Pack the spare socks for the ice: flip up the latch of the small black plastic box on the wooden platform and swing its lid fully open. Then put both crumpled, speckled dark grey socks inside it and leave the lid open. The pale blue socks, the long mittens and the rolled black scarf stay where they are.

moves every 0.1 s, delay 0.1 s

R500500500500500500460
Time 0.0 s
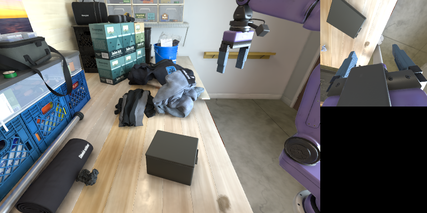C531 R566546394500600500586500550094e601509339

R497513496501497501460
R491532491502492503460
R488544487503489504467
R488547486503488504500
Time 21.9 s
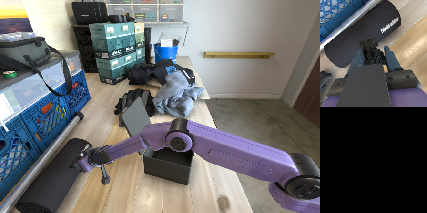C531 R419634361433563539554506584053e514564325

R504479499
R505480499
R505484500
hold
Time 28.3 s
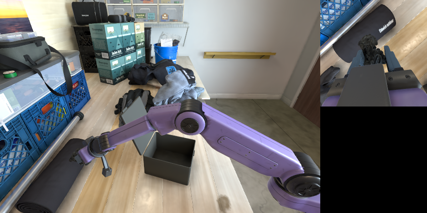C531 R425623359438568538557506582054e519551324

R520509503
R522509502
R524509502
R525509502502501490500
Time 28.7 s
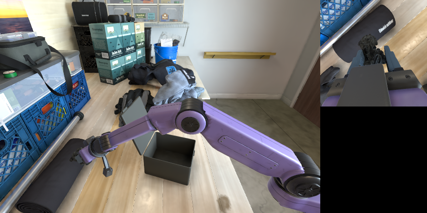C531 R426622359437567539557506582054e519550323

hold
R525510505
R525511503
R525510504502501489500
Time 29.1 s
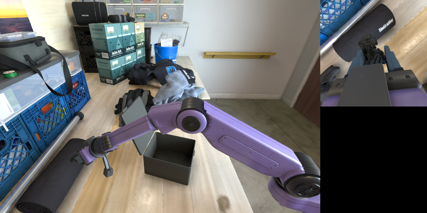C531 R427622358437568538557507582054e519550323

R525510504
R525509504
R525510504
R525511503
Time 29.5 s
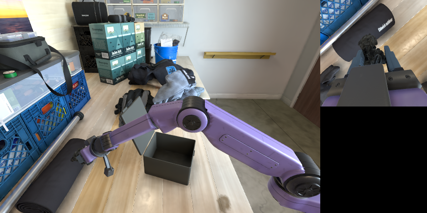C531 R428622358438569538557507582054e520549323

R525510505
R525510504
R525511503502500489500
R525510504
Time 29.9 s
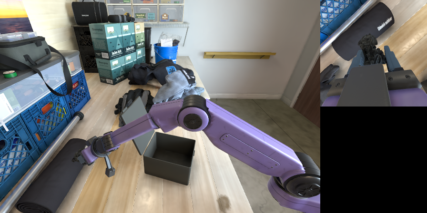C531 R428622358438569537557507582054e520548324

R526510504
hold
R525511504
R525510504
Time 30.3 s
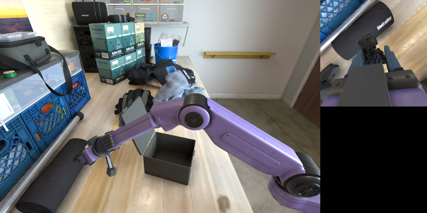C531 R430623358439569537557507582054e521547324

R525510504
R525510504502501489500
R525511503
R526510503
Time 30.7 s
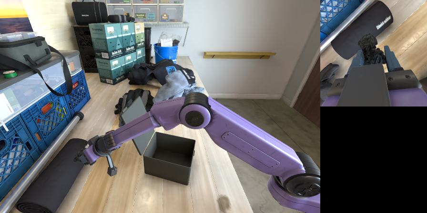C531 R430622358439570537557507582054e521547324

R526511504
R526511504502500489500
hold
R526510504
